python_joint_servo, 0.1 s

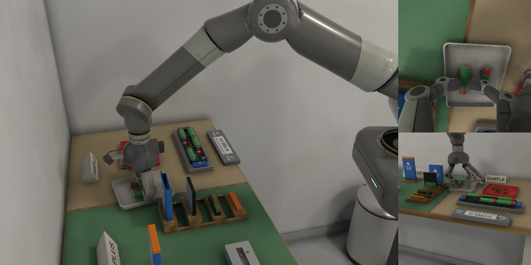R joints 10 56 3 76 -20 55 46, 717 -102 20, 1 -3 -100, 42 -91 3, 10, tips 0 -18 158, 30 125 157, 0 15 161, -30 124 157. Torso joints 761. Camera 527 795 715, 3 -87 -49, -100 -3 -1
arm.servo_j([0.171, 0.973, 0.046, 1.330, -0.346, 0.966, 0.798])
arm.gripper.move(0.010)
arm.move_thumb(0.000, -0.018, 0.158)
arm.move_index(0.030, 0.125, 0.157)
arm.move_middle(0.000, 0.015, 0.161)
arm.move_ring(-0.030, 0.124, 0.157)
torso.move(0.761)

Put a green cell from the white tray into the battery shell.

arm.servo_j([0.171, 0.974, 0.046, 1.329, -0.346, 0.966, 0.798])
arm.gripper.move(0.000)
arm.move_thumb(0.000, -0.017, 0.156)
arm.move_index(0.030, 0.123, 0.159)
arm.move_middle(0.000, 0.010, 0.158)
arm.move_ring(-0.030, 0.123, 0.158)
